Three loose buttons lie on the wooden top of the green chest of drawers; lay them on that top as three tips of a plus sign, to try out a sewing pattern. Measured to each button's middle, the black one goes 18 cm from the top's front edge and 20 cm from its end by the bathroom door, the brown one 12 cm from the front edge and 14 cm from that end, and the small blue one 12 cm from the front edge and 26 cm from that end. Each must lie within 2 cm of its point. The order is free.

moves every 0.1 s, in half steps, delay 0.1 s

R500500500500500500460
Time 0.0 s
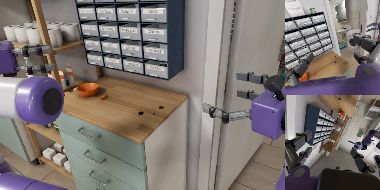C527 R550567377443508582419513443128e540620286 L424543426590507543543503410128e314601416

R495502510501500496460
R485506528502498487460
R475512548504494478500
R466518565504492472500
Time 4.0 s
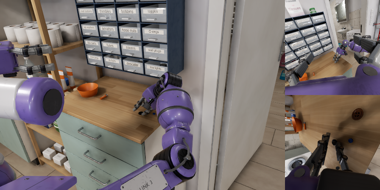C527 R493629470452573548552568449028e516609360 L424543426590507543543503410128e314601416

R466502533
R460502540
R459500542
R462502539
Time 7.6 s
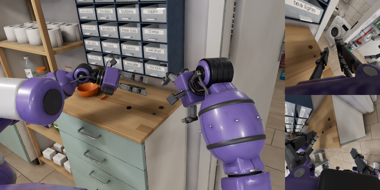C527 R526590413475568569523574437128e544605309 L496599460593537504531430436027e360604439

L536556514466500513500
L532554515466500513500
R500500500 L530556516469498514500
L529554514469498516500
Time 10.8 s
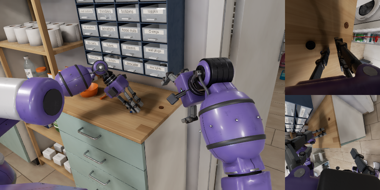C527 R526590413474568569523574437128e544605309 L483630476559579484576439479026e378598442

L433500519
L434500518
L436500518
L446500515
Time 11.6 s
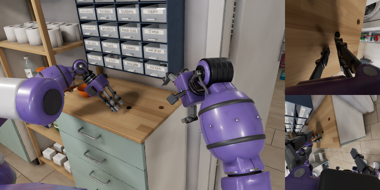C527 R526590414474568569523574437128e544605309 L460630482559579484576439479026e359596440

hold
hold
L501494497499496498500
L507486496499490496500
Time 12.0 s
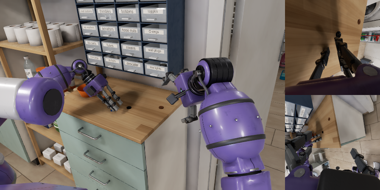C527 R526590414474568569523574437128e544605309 L459629482559579484576439480026e358596440

L521476494499480496500
L537468493498472494500
L561468494500468492500
L581474498500466492500
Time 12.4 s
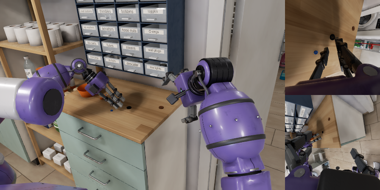C527 R526590413475568569523574437128e544605309 L465624481564576494576435493027e356595439

L594482500500468494500
R502502499 L600486505502470493500
L600492507502472493500
L599498509502472493500
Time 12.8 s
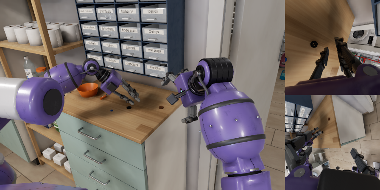C527 R526590413475568569523574436128e544605309 L485620481568573510572432511027e367594441

L600504511502472493500
L600508511504470492500
L598514512504468492500
L590520514504468492500
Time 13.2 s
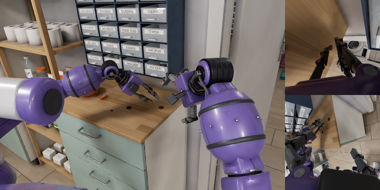C527 R526590413475568569523574436128e544605309 L507621484567569525565428525027e385596442

L574526517504468492500
L555528516504470492500
L529524512505476494500
L511518507503484497500
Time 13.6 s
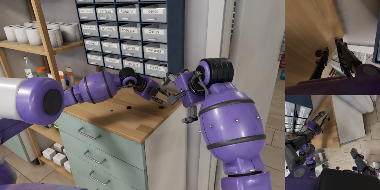C527 R526590413475568569523574436128e544605309 L522626487563565541554424537027e402599438

L502510506502492499500
L501504502
hold
hold
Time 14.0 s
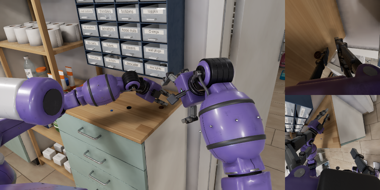C527 R526590413475568569523574437128e544605309 L523628488562564546552423538027e404600437

hold
hold
L501502502
L499502503
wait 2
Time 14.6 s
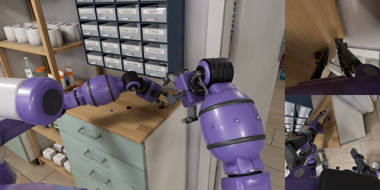C527 R526590413474568569523574437128e544605309 L522628488562564545552423538027e404601437

hold
L497506497
L494510494
L489508491
L486504490
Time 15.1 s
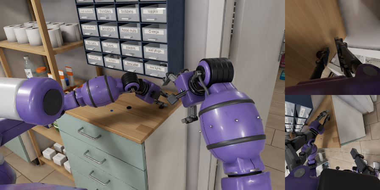C527 R526590413474568569523574437128e544605309 L522629487562564546552423538026e403601438

L487502491497500505500
L489500491493502511500
R500500500 L488500489488506516500e511470503
L483502484486510521500
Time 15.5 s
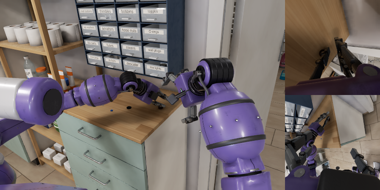C527 R526590413474568569523574437128e544605309 L519630485559569543556428540026e401601438

L470502478487512519500
L458502471491516513500
L446502467496520508500
L441502464499520503500
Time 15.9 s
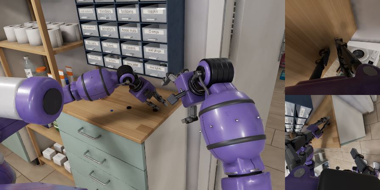C527 R526590413474568569523574437128e544605309 L511630479554578531568438539026e399596439

L439500464498522501500
L437500467498522501500
L437500471500522500500
L438502475500520500500
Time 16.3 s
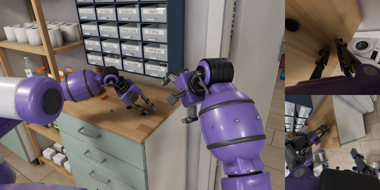C527 R526590413474568569523574437128e544605309 L498630472558579522574438528026e383597442

L446502481498518501500
L458500486498514501500
L470500490498510501500
L482502495
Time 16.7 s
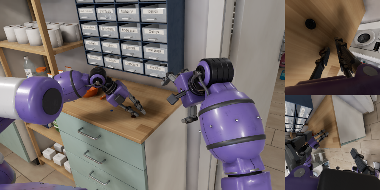C527 R526590413474568569523574437128e544605309 L487630468560579515576438519026e370597441

L491502499500502500500
hold
L500500500
L500500500
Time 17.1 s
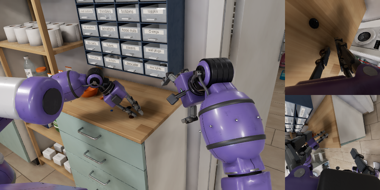C527 R526590413474568569523574437128e544605309 L485630467560579514577438517026e367596441

hold
hold
L500492500
L500482500500498500500
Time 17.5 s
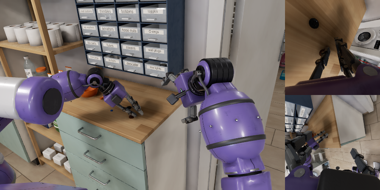C527 R526590413474568569523574437128e544605309 L485630467560579514577438518026e367596441

L494460494501492497500
L483442486501490496540
L465432475501488496540e460458498
L451436465501488496540e446458494
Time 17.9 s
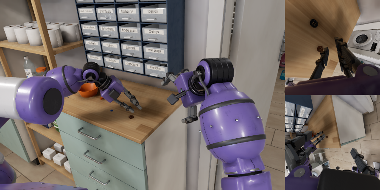C527 R526590413474568569523574437128e544605309 L482620465561577518574437522027e365593441

L441444459501490496540e438462488
L435452457501490496540
L432458456501490497540
L432462456501490497540
